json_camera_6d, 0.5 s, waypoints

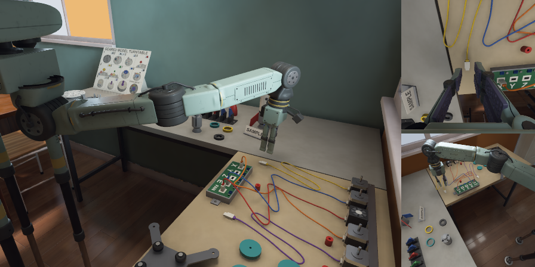R 235 41 899, -7 88 46, -59 34 -73, 24. Base. Camera 502, 1 -90 -43
{"arm": {"position": [0.235, 0.041, 0.899], "rotation": [0.806, 0.320, -0.497, -0.588, 0.340, -0.734], "gripper": 0.024}, "base": [0.000, 0.000, 0.000]}

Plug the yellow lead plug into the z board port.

{"arm": {"position": [0.238, 0.097, 0.925], "rotation": [0.816, 0.325, -0.478, -0.573, 0.348, -0.742], "gripper": 0.024}, "base": [0.000, 0.000, 0.000]}
